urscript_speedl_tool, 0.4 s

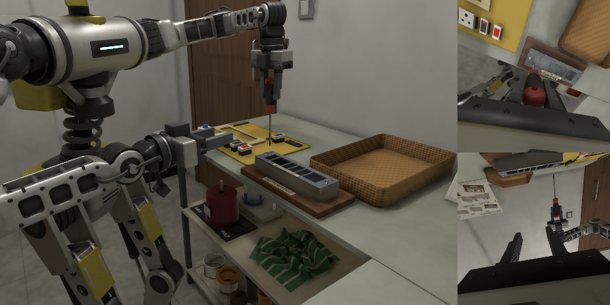R -26 217 634, 74 1 67, -67 5 74, 48. L 115 195 920, 1 100 -2, 70 -2 -72, 33. Base. Camera 1246, -1 37 93, 100 2 0

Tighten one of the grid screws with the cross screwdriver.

speedl(in_tool([0.003, -0.024, -0.056, 0.00, 0.00, 0.00]), a=5) # right
rq_move(143) # right
speedl(in_tool([0.008, -0.029, 0.032, 0.03, 0.03, -1.55]), a=5) # left
rq_move(255) # left
set_base([0.000, 0.000, 0.000])
